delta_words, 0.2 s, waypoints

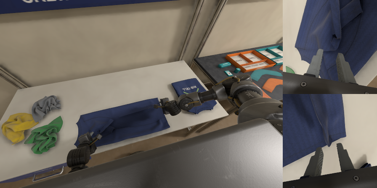R 159 715 408, -15 81 57, -22 -59 78, 30. L -317 700 164, -18 78 60, 39 62 -69, 29. Base. Head -14 54. Camera 1604, 0 81 58, 100 0 0

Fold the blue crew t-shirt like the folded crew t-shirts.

R left 7 up 5 near 8 tipnear 6 tipright 1 L left 7 up 5 tipnear 3 ccw 7 tipright 5 B500500500
